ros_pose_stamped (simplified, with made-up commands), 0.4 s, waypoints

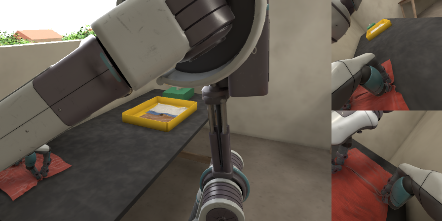R 829 -41 21, 0 1 -100, 22 97 1, 0, tips 21 40 152, 32 55 152, 6 63 152. L 640 -6 21, 0 0 -100, 22 97 0, 0, tips 21 -40 154, 29 -60 154, 6 -62 154. Base. Camera -83 597 565, 28 -90 -35, -96 -29 -3
right_pose: {position: {x: 0.8286, y: -0.0410, z: 0.0212}, orientation: {x: 0.113, y: 0.994, z: 0.006, w: 0.001}}
right_gripper: {position: 0.0000}
right_thumb: {thumb_x: 0.0206, thumb_y: 0.0396, thumb_z: 0.1522}
right_index: {index_x: 0.0321, index_y: 0.0551, index_z: 0.1523}
right_middle: {middle_x: 0.0060, middle_y: 0.0635, middle_z: 0.1516}
left_pose: {position: {x: 0.6400, y: -0.0056, z: 0.0212}, orientation: {x: 0.113, y: 0.994, z: -0.002, w: 0.000}}
left_gripper: {position: 0.0002}
left_thumb: {thumb_x: 0.0206, thumb_y: -0.0404, thumb_z: 0.1540}
left_index: {index_x: 0.0293, index_y: -0.0602, index_z: 0.1541}
left_middle: {middle_x: 0.0059, middle_y: -0.0618, middle_z: 0.1539}
base: {forward: 0.0000, left: 0.0000, turn_left: 0.000}

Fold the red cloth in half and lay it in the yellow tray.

right_pose: {position: {x: 0.8273, y: -0.0423, z: 0.0174}, orientation: {x: 0.113, y: 0.994, z: 0.005, w: -0.001}}
right_thumb: {thumb_x: 0.0235, thumb_y: 0.0630, thumb_z: 0.1454}
right_index: {index_x: 0.0286, index_y: 0.0453, index_z: 0.1478}
right_middle: {middle_x: 0.0063, middle_y: 0.0595, middle_z: 0.1507}
left_pose: {position: {x: 0.6406, y: -0.0066, z: 0.0193}, orientation: {x: 0.113, y: 0.994, z: -0.004, w: -0.001}}
left_gripper: {position: 0.0000}
left_thumb: {thumb_x: 0.0239, thumb_y: -0.0684, thumb_z: 0.1444}
left_index: {index_x: 0.0287, index_y: -0.0450, index_z: 0.1474}
left_middle: {middle_x: 0.0064, middle_y: -0.0549, middle_z: 0.1502}
base: {forward: -0.0001, left: -0.0002, turn_left: 0.000}
